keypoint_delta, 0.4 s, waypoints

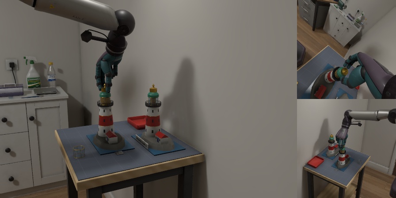R -148 157 891, 1 100 -1, -51 1 86, 33, tips 16 23 124, 24 70 125, 6 72 125, -10 41 60, -22 40 55. Base. Camera 346, 0 22 98, 100 -1 0

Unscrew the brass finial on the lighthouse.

R500500499446501505549500498t500500500i500501500m500498500r500499505l501500505 B500500500
